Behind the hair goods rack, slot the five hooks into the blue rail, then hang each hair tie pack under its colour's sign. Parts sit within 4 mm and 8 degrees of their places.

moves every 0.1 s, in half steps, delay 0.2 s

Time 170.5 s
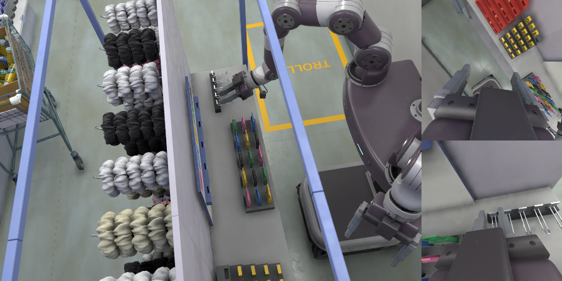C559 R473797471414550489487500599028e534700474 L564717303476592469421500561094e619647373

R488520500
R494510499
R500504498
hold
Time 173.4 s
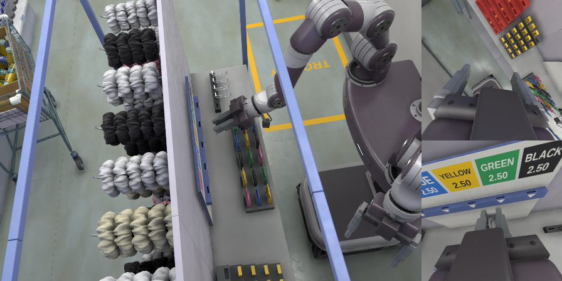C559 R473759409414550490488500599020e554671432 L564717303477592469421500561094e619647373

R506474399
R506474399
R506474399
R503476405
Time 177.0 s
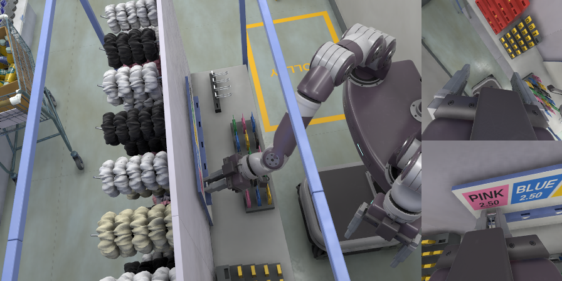C559 R466756361414550489488500599020e553684407 L564717303476592469421500561094e619647373

R502508502
R502504502
hold
hold
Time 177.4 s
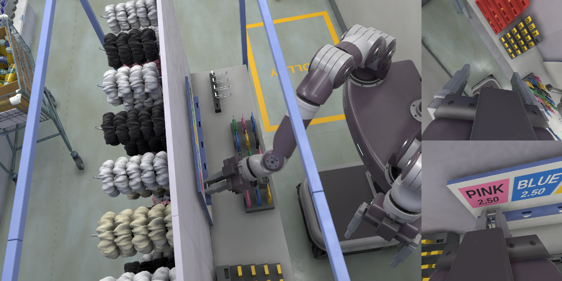C559 R466758361414550489488500599020e553685406 L564717303476592469421500561094e619647373

R502500502500500500510
R502500502500500500509
R502500502
hold
R509494504
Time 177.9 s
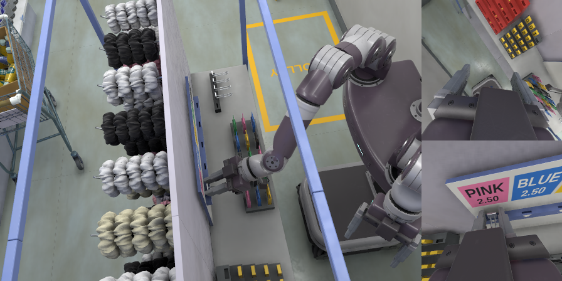C559 R466759361414550489488500599029e553685406 L564717303476592469421500561094e619647373

R521486506
R541476510
R567472514
R574474530
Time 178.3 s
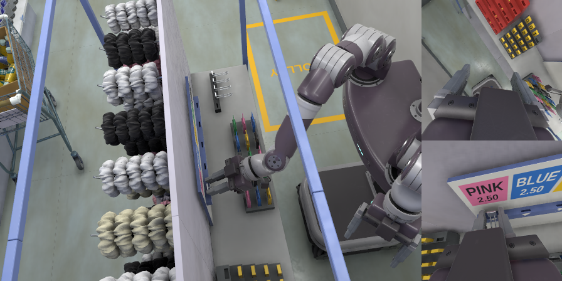C559 R469757362414550489488500599029e556682407 L564717303477592469421500561094e619647373

R562482552
R537492576
R514502598
R500512610
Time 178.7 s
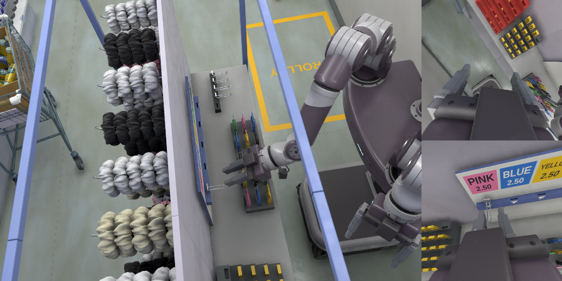C559 R483752370414550489487500599029e563672414 L564717303476592470421500561094e619647373

R494520611
R492526610
R490528610
R490528608
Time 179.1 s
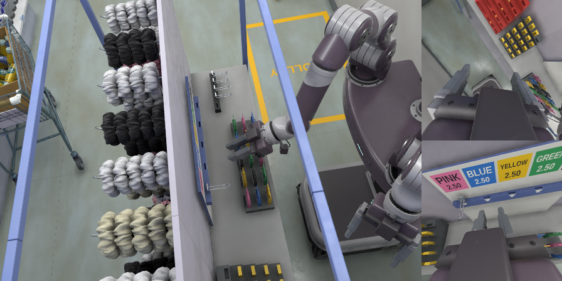C559 R483755393414550488487500599029e561669425 L564717303476592470421500561094e619647373

R491528606
R491530606
R491530606
R491530606
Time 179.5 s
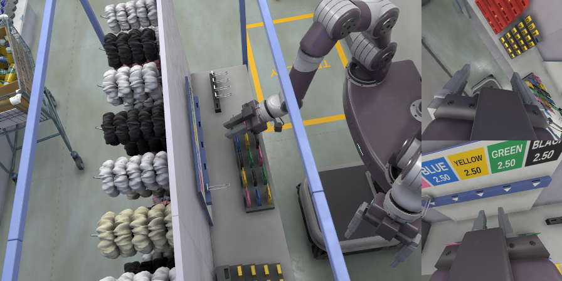C559 R481762416414550489487500599029e555670436 L564717303476592470421500561094e619647373

R491528606
R489528606
R489528604
R491532602
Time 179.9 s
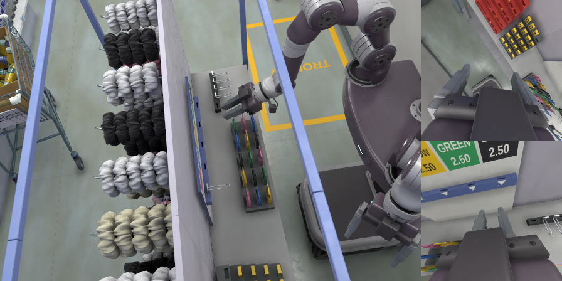C559 R479769440414550489487500599029e549675451 L564717303476592470421500561094e619647373

R489536602
R488546595
R488558587
R488564575
